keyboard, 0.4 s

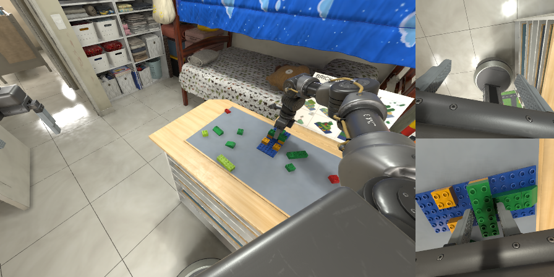R 380 598 613, 0 100 0, 67 0 74, 41. L -469 292 293, 0 100 0, 90 0 44, 110. Base. Head -26 46. Camera 652, 0 72 70, 100 0 0

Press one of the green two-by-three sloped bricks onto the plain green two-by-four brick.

R> a19 r29 s3
